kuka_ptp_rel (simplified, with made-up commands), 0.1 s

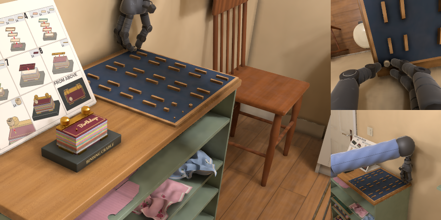R joints 114 48 -128 88 -70 15 65, 836 -468 831, 3 0 -100, 45 90 1, 23, tips 0 -24 177, 15 22 178, -15 22 178. Torso joints 561. Camera 264 880 1346, 27 -84 -46, -94 -34 7

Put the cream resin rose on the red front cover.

GRIP(14.0)
SET_thumb({thumb_x 0.0, thumb_y 1.0, thumb_z 0.0})
SET_index({index_x 0.0, index_y -1.0, index_z 0.0})
